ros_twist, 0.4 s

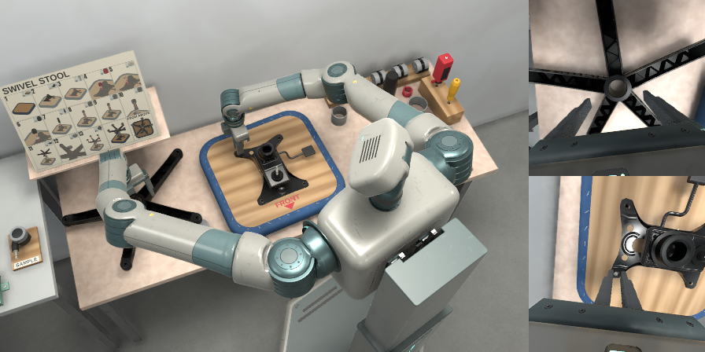R 677 20 99, 0 0 -100, -98 20 0, 17. L 713 419 91, 0 0 -100, 1 -100 0, 122. Base. Camera -286 512 1784, 42 -26 -87, -58 -82 -4

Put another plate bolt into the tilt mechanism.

right_twist: {linear: {x: -0.076, y: -0.090, z: 0.162}, angular: {x: 0.00, y: 0.00, z: 0.00}}
right_gripper: {position: 0.017}
left_twist: {linear: {x: 0.000, y: 0.000, z: 0.000}, angular: {x: 0.00, y: 0.00, z: 0.00}}
left_gripper: {position: 0.122}
cmd_vel: {linear: {x: 0.000, y: 0.000}, angular: {z: 0.000}}
